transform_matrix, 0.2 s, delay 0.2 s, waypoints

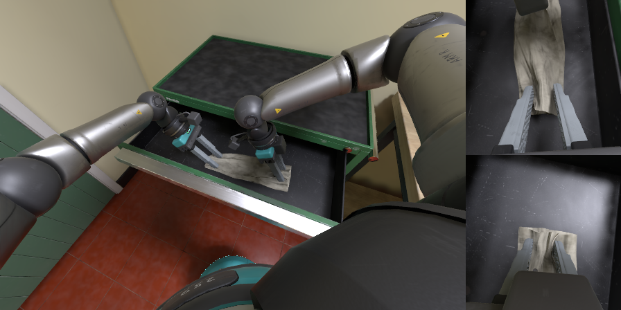R 264 -259 871, -30 -37 -88, -79 62 1, 30. L 380 -98 870, -39 -51 -76, -80 61 0, 28. Camera 77 -28 1325, 54 -22 -81, -38 -92 0
right matrix: -0.538 -0.787 -0.303 0.264 -0.693 0.617 -0.374 -0.259 0.481 0.009 -0.877 0.871; gripper: 0.030
left matrix: -0.461 -0.795 -0.394 0.380 -0.607 0.606 -0.513 -0.098 0.647 0.002 -0.762 0.870; gripper: 0.028

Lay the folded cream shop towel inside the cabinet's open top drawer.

right matrix: -0.531 -0.793 -0.299 0.263 -0.698 0.609 -0.376 -0.262 0.481 0.009 -0.877 0.871; gripper: 0.067
left matrix: -0.457 -0.799 -0.390 0.382 -0.613 0.601 -0.513 -0.095 0.644 0.005 -0.765 0.870; gripper: 0.067
